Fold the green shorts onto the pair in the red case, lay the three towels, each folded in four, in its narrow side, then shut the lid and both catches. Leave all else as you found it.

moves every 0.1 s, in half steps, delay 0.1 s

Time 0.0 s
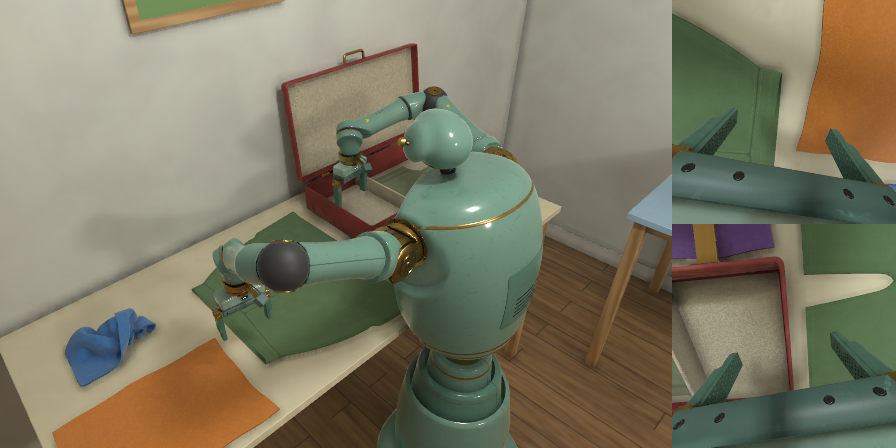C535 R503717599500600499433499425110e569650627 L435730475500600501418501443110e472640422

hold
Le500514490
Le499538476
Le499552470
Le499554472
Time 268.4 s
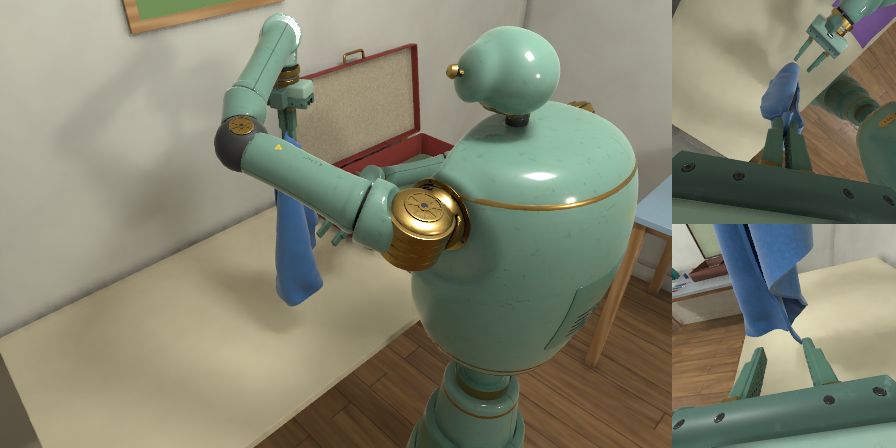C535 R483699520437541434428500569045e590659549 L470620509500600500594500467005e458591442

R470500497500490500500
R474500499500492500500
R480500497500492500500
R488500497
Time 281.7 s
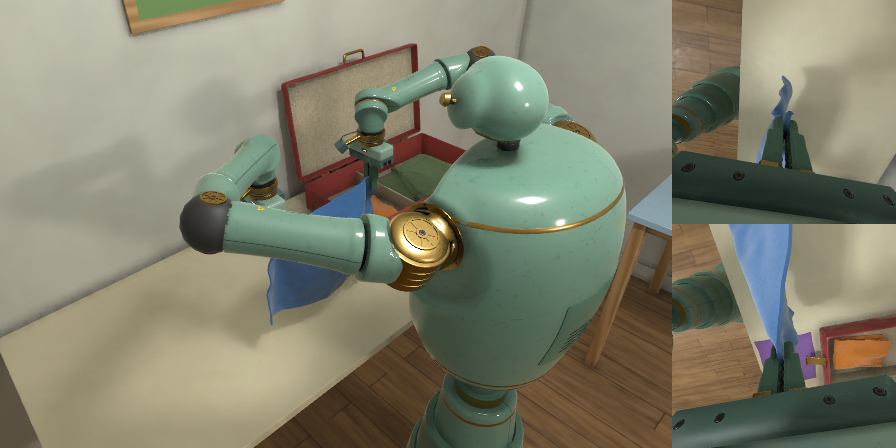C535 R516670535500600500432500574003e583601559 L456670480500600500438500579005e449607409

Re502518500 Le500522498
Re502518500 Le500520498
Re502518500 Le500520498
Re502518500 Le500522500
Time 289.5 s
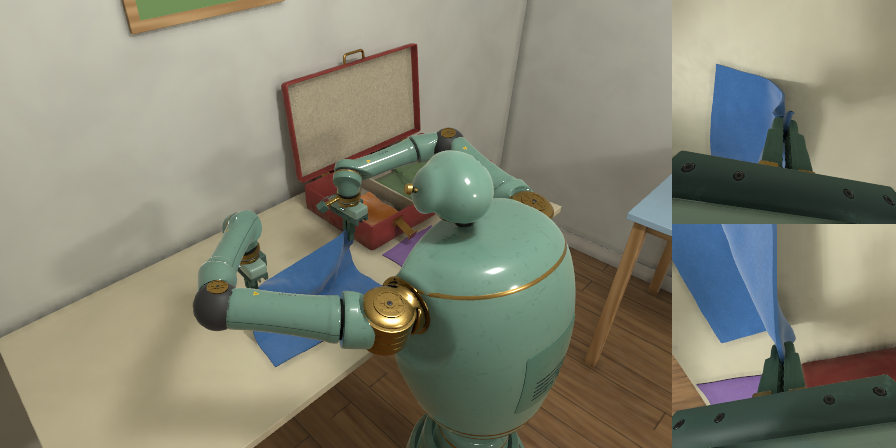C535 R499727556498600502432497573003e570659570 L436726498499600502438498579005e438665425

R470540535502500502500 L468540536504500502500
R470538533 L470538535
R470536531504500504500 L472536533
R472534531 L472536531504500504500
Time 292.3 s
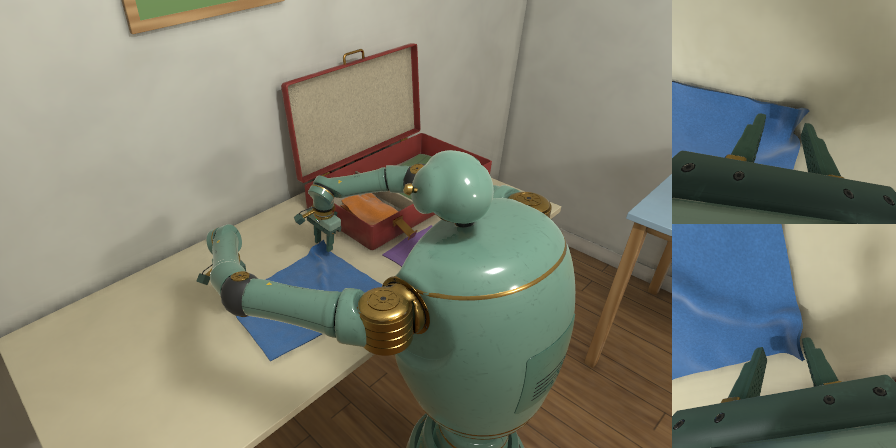C535 R479749578494600506432491573045e551679557 L416748520494600506439492578045e444681450

R500458500502502502500 L498456502500498500500e498472498
R500456500 L500456500e498470496
R502452498 L502454498500498500500
R504454494498500498503 L504454496498498500503
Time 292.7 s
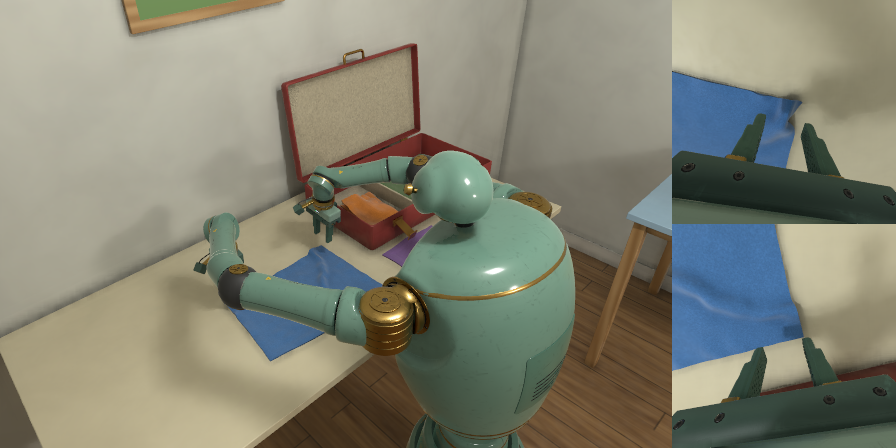C535 R479739578493599508433490573045e553673559 L416739520494600506438492578045e443676449

R511456487496500498500 L513456489498496498500
R517456477496500496500 L523458479498496496503
R526458465496500496500 L530458469496496496500
R532460458496500496504 L536460462
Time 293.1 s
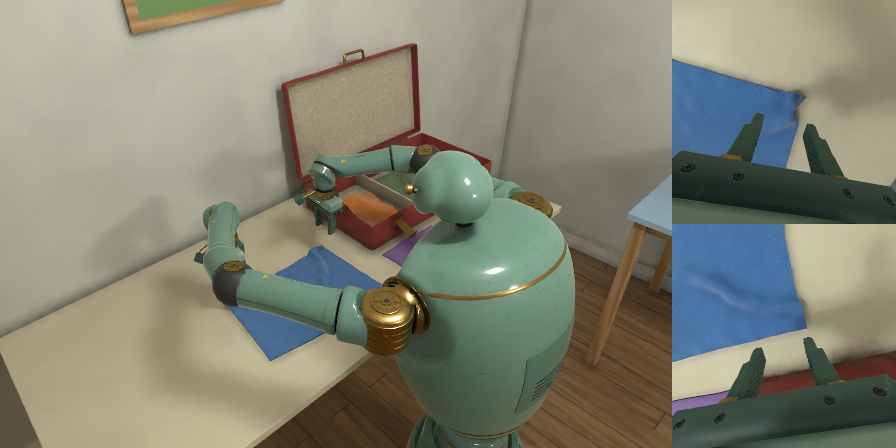C535 R482729574495600506433493573048e555666561 L419729517496600504436494576050e442670446

R536464452494500496500 L542464458496498496500
R537468448 L546468454496496496504
R539472448496500496500 L546472454496496496500
R536476452496500496500 L544476456
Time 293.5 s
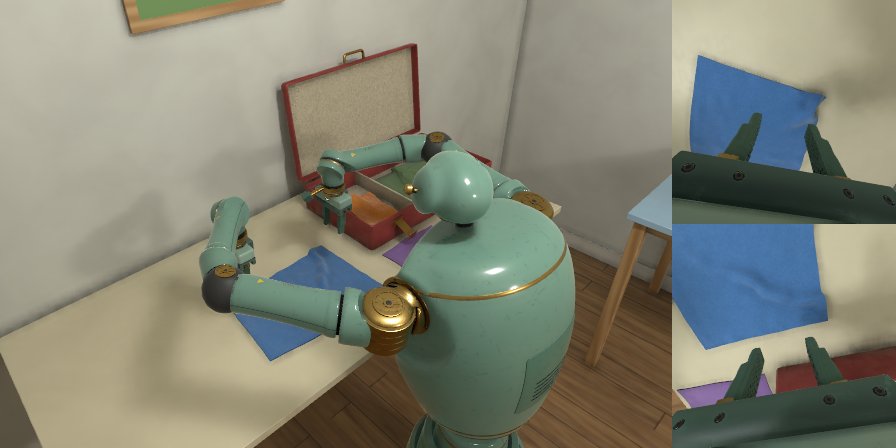C535 R490722564497600503432496574052e563659565 L429722507497600502434497575054e440665436

R532480456496500498500 L540482460496498498500
R528486463496500498503 L534486466e499482470
R517492479 L519492481498498498500e501486484
L508498494
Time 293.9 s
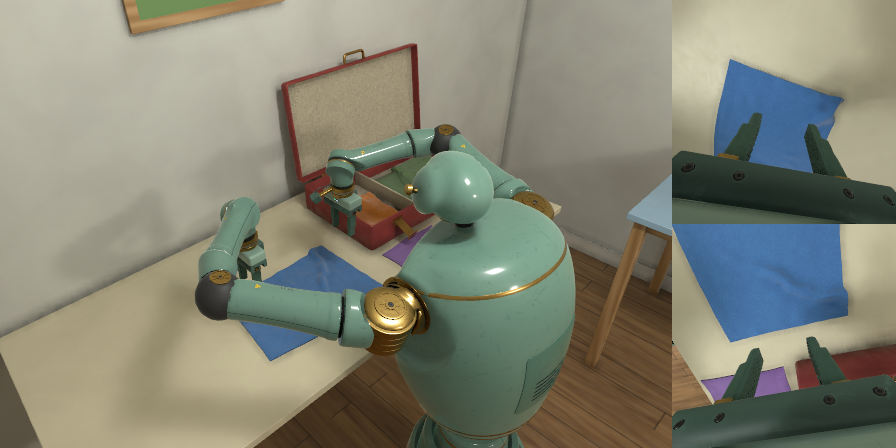C535 R497718555499600501432498574055e568654567 L437718500498600501433498574054e439661428

hold
hold
hold
L500498498
hold
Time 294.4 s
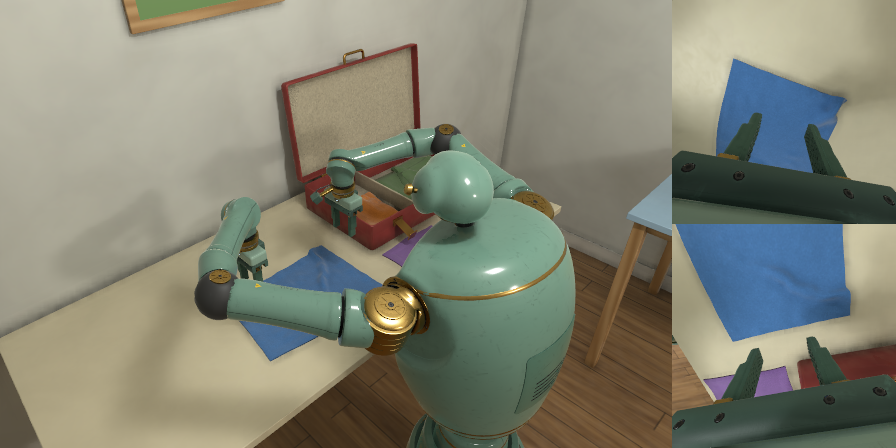C535 R497718555499600501432499574055e568654567 L437718499499600500432499574054e439660427

hold
hold
R498516498 L498516504500502500500
R496534498 L496534508500504500500
R494546498 L495548512500504498500
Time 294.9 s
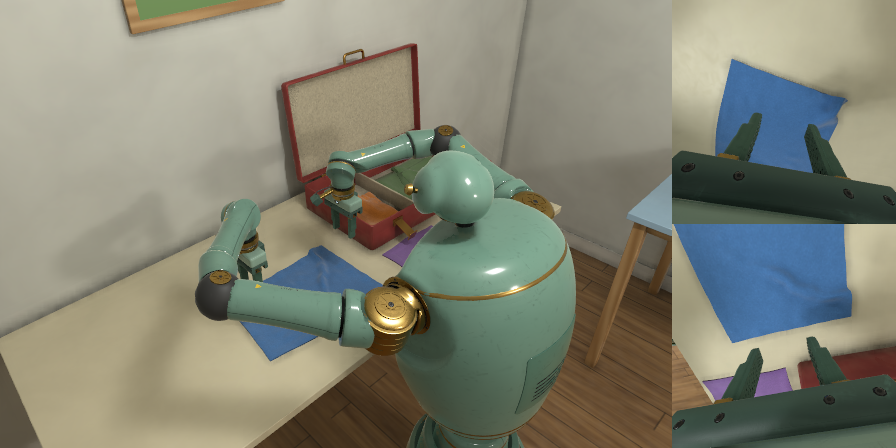C535 R496721555499600501432499574055e568655567 L437720500499600500433499574054e439661427

R492552498 L495552514500504500503
R492556496498500498500 L495556512500506500500
R494558496498500500503 L496560510500506500500
R494560498500500500500 L496560508500506500500
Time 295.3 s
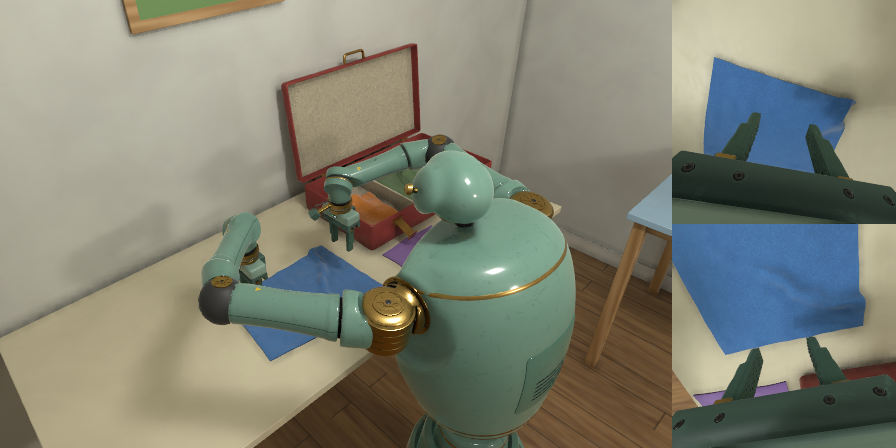C535 R495732554500600500432500574055e565662567 L435733503500600500436500577057e439667431

R496560498 L498558506500506500500
R498556498 L500554504500504500500
R502552500 L500550500500502500500
R502544500 L500544500502502500500
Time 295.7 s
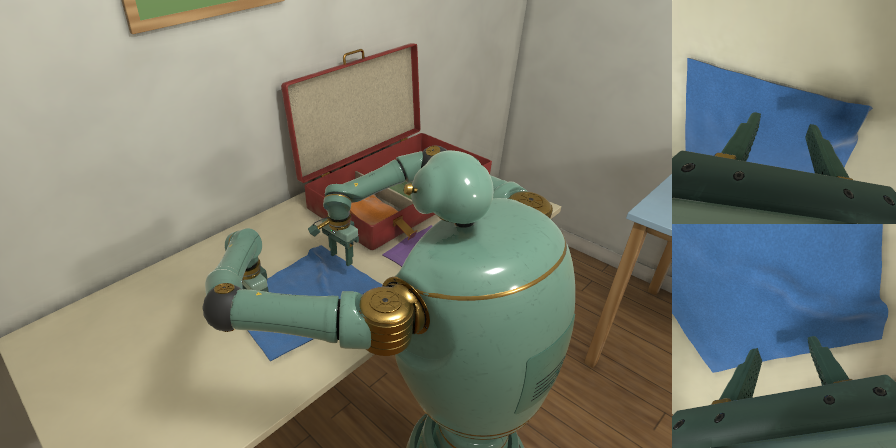C535 R494746554501600500432501574058e563670566 L435746504501600499439501579057e439675434

R500538500 L500538500
R500532500 L502530498
R500524498 L502522498
R500512498 L502512500
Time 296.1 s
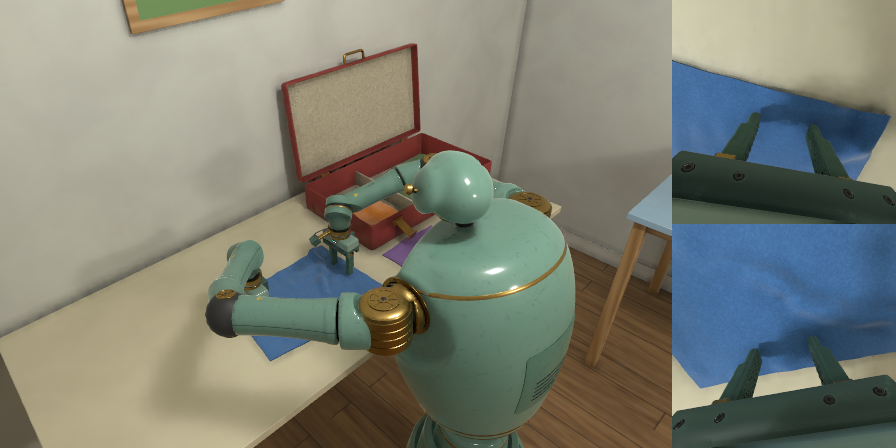C535 R494754554500600500432501574058e562675566 L435754504501600500439500579057e439680434

L500502500
R502500500
hold
hold
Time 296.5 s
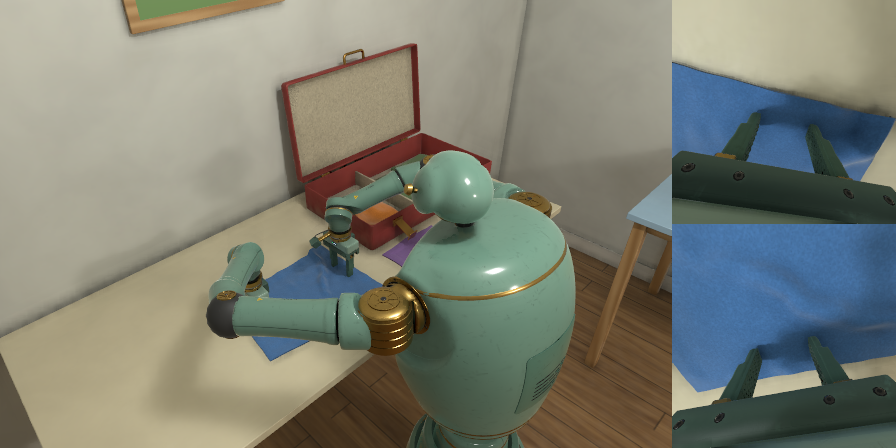C535 R494755554500600500432500574058e562677566 L435755504500600500439500579057e439681435

R500502500 L500502500
R500504500 L500504500
R500506498 L502504500
R500506500 L502504498
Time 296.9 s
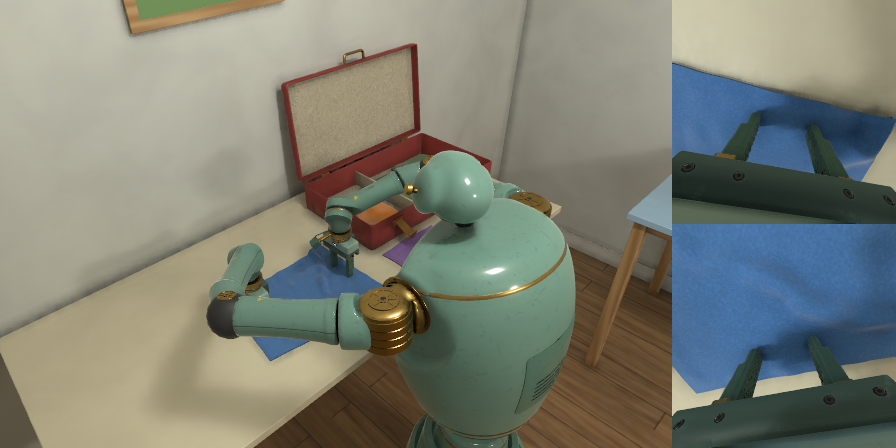C535 R494756554500600500432500574058e561677566 L435755504500600500439500579057e439681435

R502504500500500500497 L500506498
R502504500500500500496 L500506500
R500506500500500500510 L500506500
R500504500500500500503
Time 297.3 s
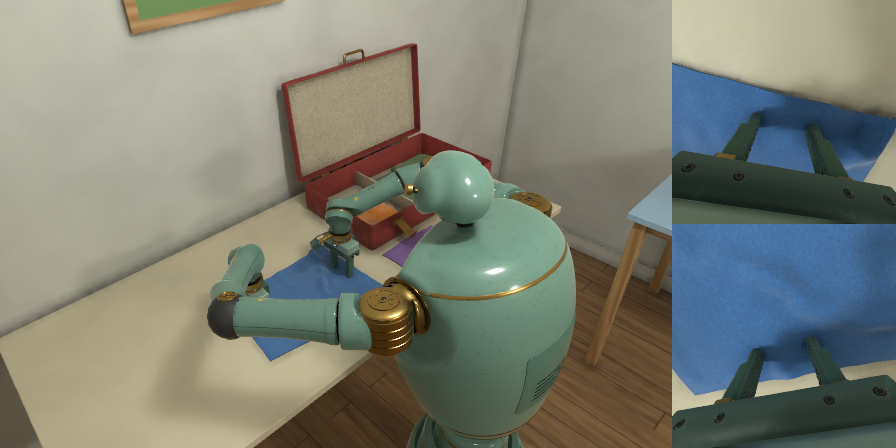C535 R494757554500600500433500574055e561678566 L435756504500600500439500579057e439681435

R500504500
R500506500
hold
R500504500500500500490 L500504498498500500491
R500506500500500500490
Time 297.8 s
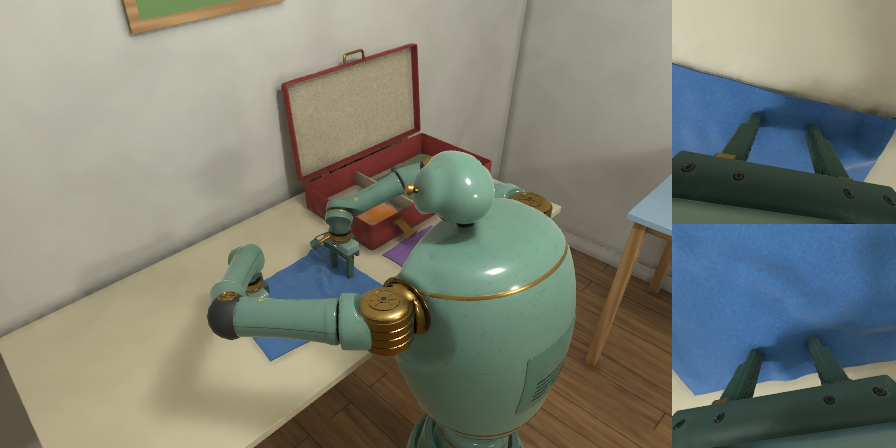C535 R494757554500600500433500574058e561678566 L435756504500600500439500579057e439681435

R500506500500500500503 L500506500500500500500
R500504500 L500506500500500500503
R500504500500500500490 L500506500500500500495
R500506500500500500490
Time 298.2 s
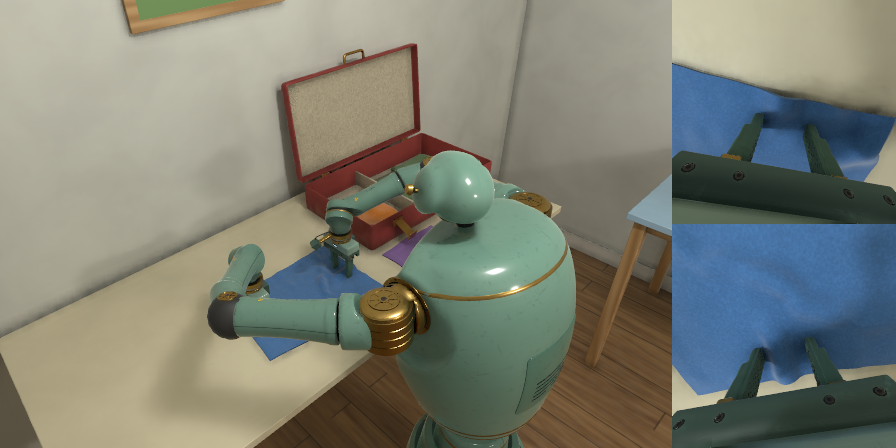C535 R494757554500600500433500574051e561678566 L435756504500600500439500579051e439681435

L500504498
R500504500500500498503
R500504500500500498496 L500506498498500500492
hold
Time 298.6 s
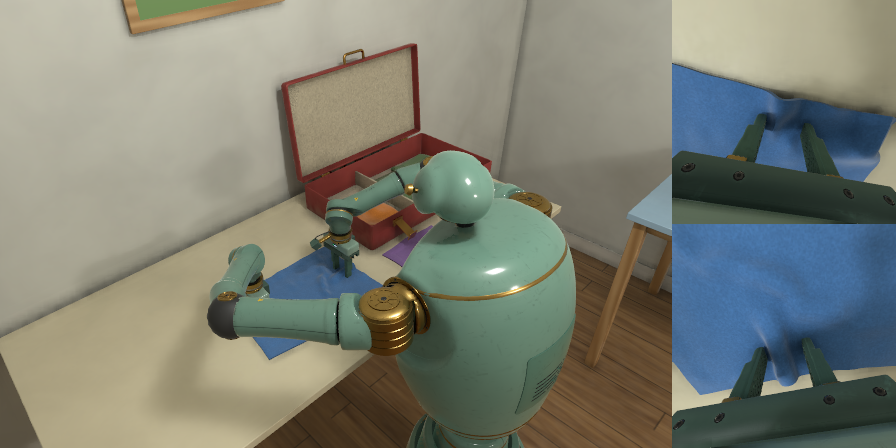C535 R494757554500600500433500574044e561678566 L435756504500600500439500579043e439681435

hold
R502506500
R502506500500500500490 L500506500500500500494
R500506500500500500490
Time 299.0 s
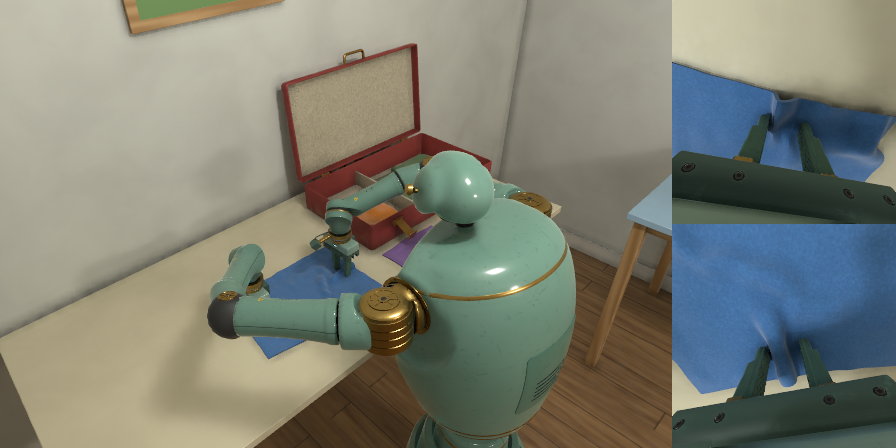C535 R494757554500600500433500574029e561678566 L435756504500600500439500579031e439681435

R500504502500500500496 L500506498500500500492
hold
R500506500500500500491 L500506500500500498493
hold
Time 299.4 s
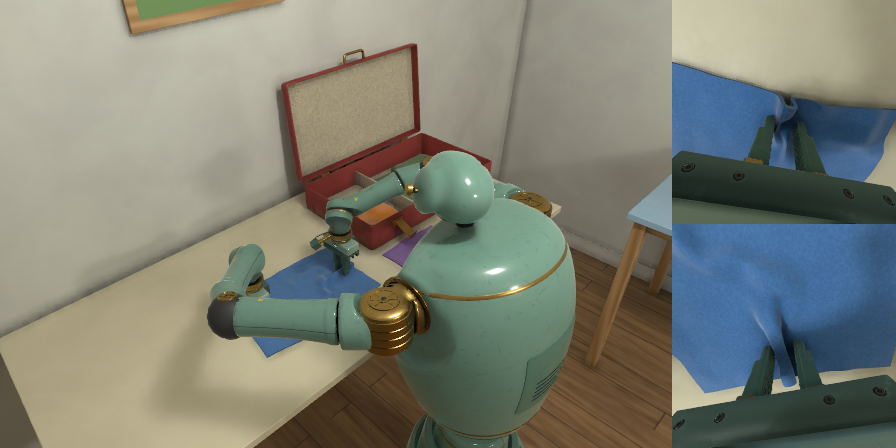C535 R494757554500600500433500574017e561678566 L435756504500600500439500579018e439681435

R500506500500498500493 L500506498498500500493
hold
R500506500500500500493 L500506498500500500495
hold
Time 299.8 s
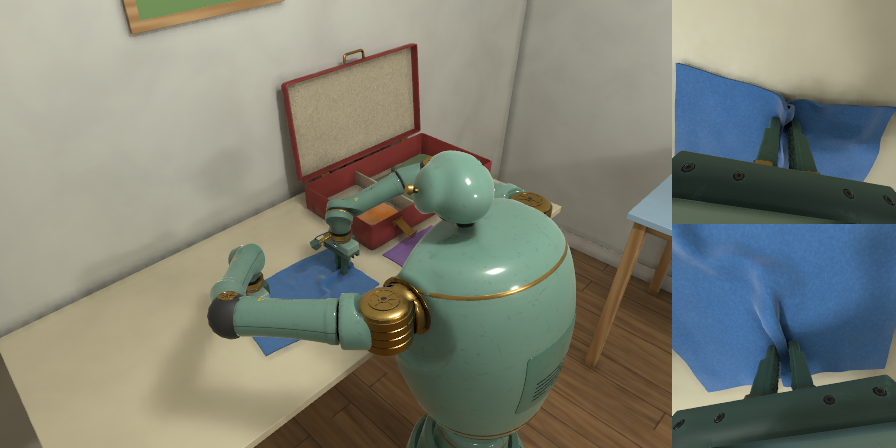C535 R494757554500600500432500574012e561678566 L435756504500600500439500579008e439681435

R500504500500500500494
R500504500500500500494
R500506502500500500494
hold
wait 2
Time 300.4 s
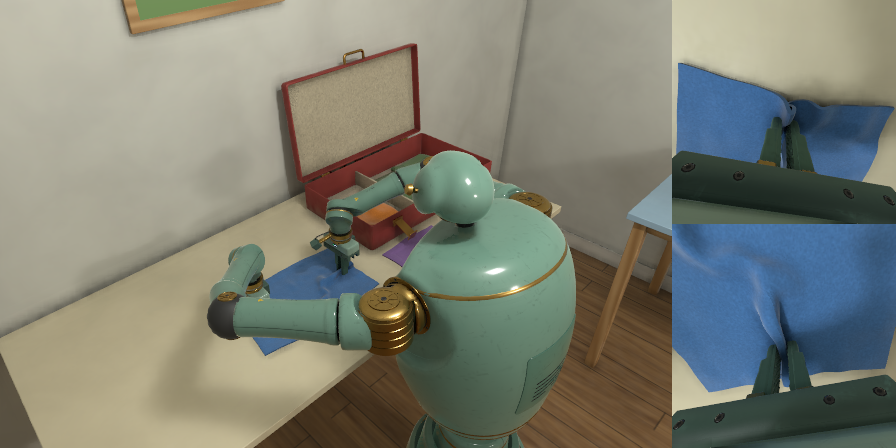C535 R494757553500600500432500574011e562678566 L435756504500600500439500579008e439681435

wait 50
R500490500 L498492500
R500474500 L498476500
R500460500 L500460500
R502452500 L500452498
